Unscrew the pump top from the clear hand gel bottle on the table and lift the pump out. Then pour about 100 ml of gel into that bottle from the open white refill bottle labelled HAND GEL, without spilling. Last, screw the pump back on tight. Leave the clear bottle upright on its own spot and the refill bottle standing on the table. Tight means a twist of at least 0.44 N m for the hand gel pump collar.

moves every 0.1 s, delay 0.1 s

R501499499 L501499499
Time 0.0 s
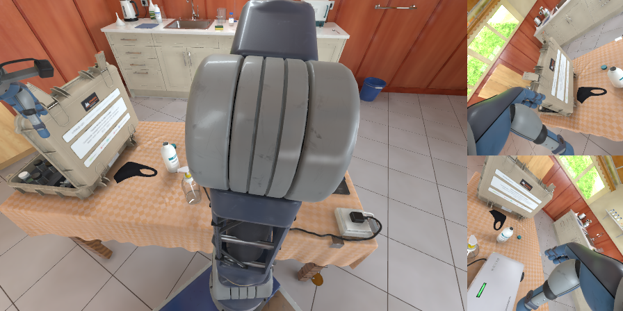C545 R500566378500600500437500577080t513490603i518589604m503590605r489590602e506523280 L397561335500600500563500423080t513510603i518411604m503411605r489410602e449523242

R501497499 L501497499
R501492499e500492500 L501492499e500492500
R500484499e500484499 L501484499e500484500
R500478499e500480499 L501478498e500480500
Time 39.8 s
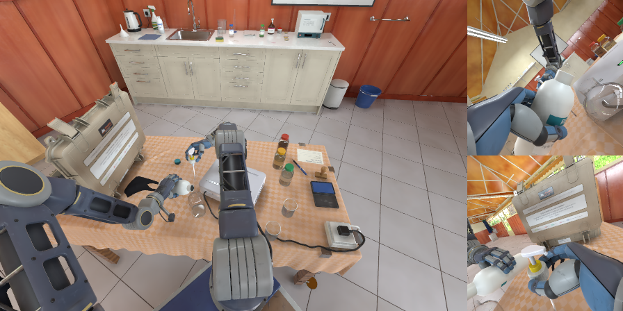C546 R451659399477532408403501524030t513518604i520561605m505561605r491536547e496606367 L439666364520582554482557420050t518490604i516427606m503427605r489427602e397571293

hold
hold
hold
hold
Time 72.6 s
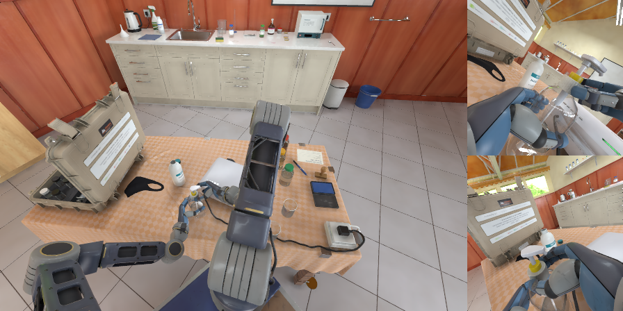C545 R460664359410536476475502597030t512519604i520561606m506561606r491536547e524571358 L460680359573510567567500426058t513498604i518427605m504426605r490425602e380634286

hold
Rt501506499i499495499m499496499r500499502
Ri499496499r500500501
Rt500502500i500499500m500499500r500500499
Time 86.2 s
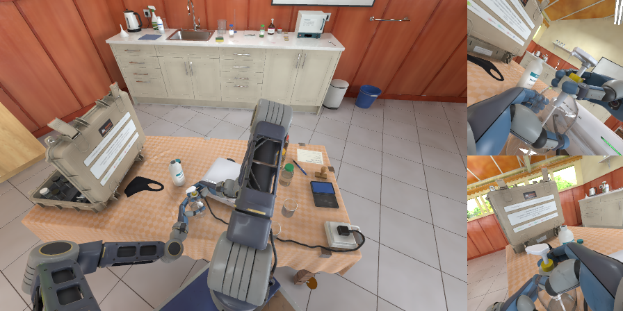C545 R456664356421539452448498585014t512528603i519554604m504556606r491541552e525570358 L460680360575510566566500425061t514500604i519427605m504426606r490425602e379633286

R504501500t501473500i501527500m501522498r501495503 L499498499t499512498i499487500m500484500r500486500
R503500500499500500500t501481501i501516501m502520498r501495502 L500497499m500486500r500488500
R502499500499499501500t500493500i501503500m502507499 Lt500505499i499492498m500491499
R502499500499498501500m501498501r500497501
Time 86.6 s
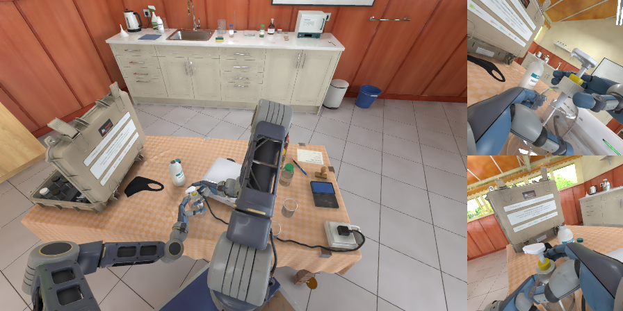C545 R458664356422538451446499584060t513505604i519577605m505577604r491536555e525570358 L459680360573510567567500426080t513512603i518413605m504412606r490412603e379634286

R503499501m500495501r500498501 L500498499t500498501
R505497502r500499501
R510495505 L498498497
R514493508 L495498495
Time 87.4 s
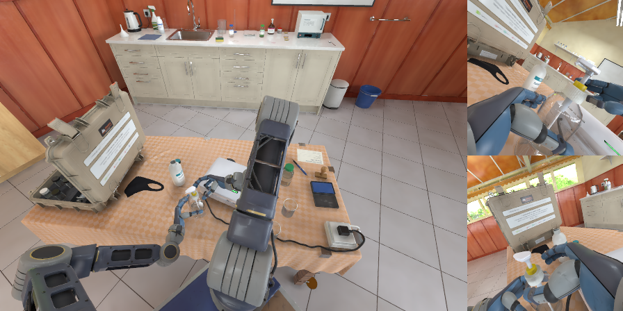C545 R466659361422537449445500583056t512505604i519574605m505574605r492533556e528565355 L455679356573510567568501426080t513511603i518414605m504410605r490410602e376632282

R525480511 L478490479
R523481510 L478486478
R517486507 L479484479
R510492504 L482484482
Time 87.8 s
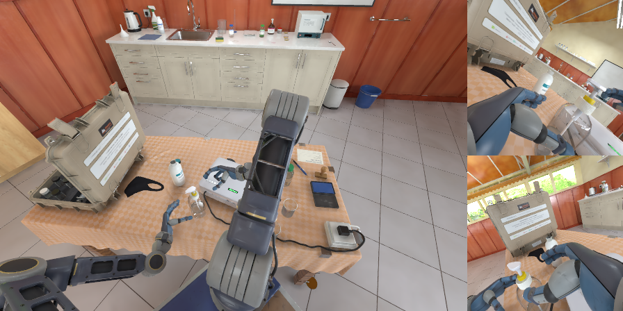C545 R477651367422537449445500583056t512505604i519574605m505574605r492533556e531558349 L446675347573510567568500426080t513511603i518414605m504410605r490410602e369625273

R504496501 L487488487
L492492491
R501499499
hold
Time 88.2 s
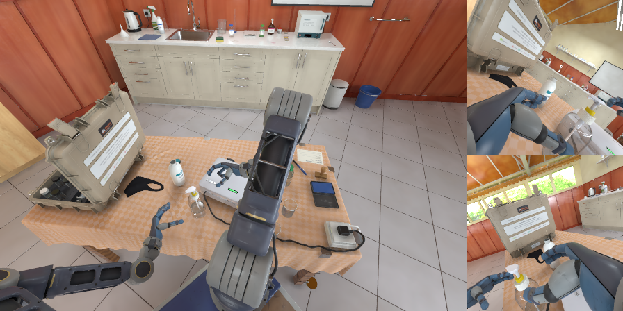C545 R480649368422537449445500583056t512505604i519574605m505574605r492533556e532557348 L439670341573510567568500426080t513511603i518414605m504410605r490410602e365618265

hold
L500499499
hold
hold
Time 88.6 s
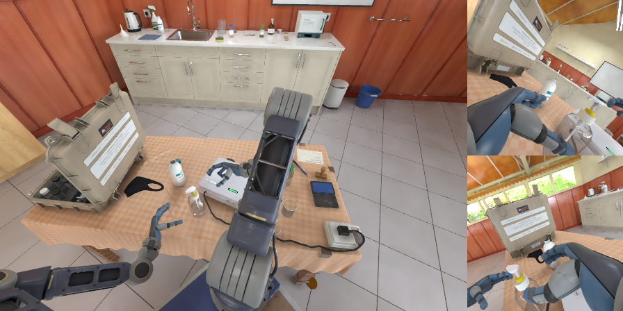C545 R480649368422537449445500583056t512505604i519574605m505574605r492533556e532557348 L439670341573510567568500426080t513511603i518414605m504410605r490410602e365617265

hold
hold
hold
hold
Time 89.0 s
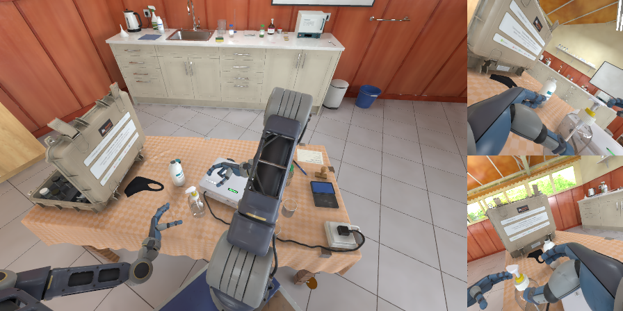C545 R480649368422537449445500583056t512505604i519574605m505574605r492533556e532557348 L439669341573510567568500426080t513511603i518414605m504410605r490410602e365617265

hold
hold
hold
hold
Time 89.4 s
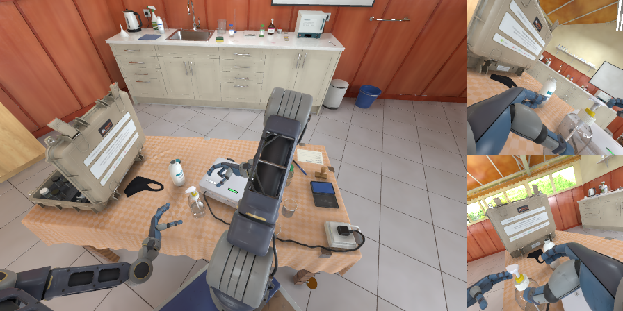C545 R480649368422537449445500583056t512505604i519574605m505574605r492533556e532557348 L439670341573510567568500426080t513511603i518414605m504410605r490410602e365617265

hold
hold
hold
hold
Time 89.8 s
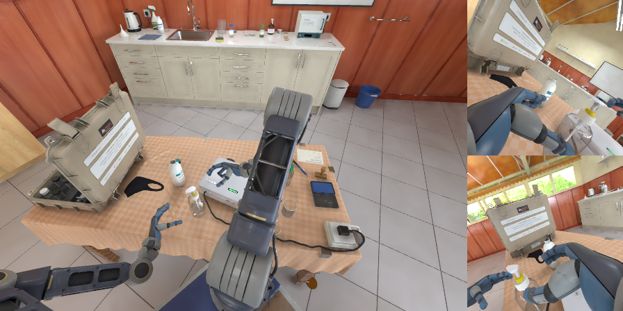C545 R480649368422537449445500583056t512505604i519574605m505574605r492533556e532557348 L439670341573510567568500426080t513511603i518414605m504410605r490410602e365617265

done
